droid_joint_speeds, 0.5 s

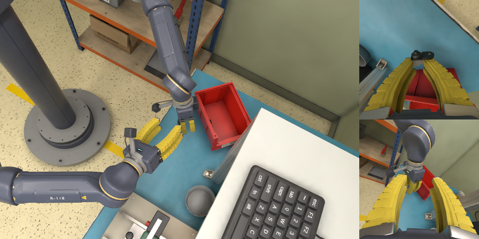R joints 53 34 -52 69 -70 66 -119, 725 -122 231, 19 95 -25, 92 -8 39, 58. L joints 73 4 -95 51 -128 71 -114, 764 -18 56, 26 -11 -96, -52 82 -23, 17. Camera 832 -434 1012, -10 41 -91, 91 40 8

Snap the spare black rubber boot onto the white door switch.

[0.00, 0.00, 0.00, 0.00, 0.00, 0.00, 0.00, 0.48, -0.04, -0.09, -0.16, -0.10, -0.15, -0.05, -0.02, 1.00]
